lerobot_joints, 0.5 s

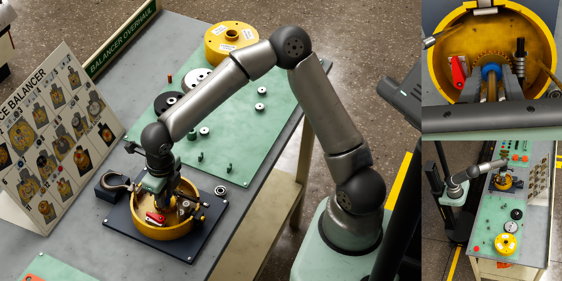R joints -150 -41 -110 108 -44 64 59, 487 165 996, 0 0 -100, -5 -100 0, 27. Torso joints 525. Camera -28 951 2236, 29 -60 -74, -91 -42 -1
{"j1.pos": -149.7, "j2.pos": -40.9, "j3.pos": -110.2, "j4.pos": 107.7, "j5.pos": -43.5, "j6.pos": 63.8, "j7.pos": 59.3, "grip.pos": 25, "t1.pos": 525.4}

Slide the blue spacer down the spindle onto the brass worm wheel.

{"j1.pos": -149.8, "j2.pos": -40.8, "j3.pos": -110.2, "j4.pos": 107.7, "j5.pos": -43.5, "j6.pos": 63.8, "j7.pos": 59.4, "grip.pos": 34, "t1.pos": 525.3}
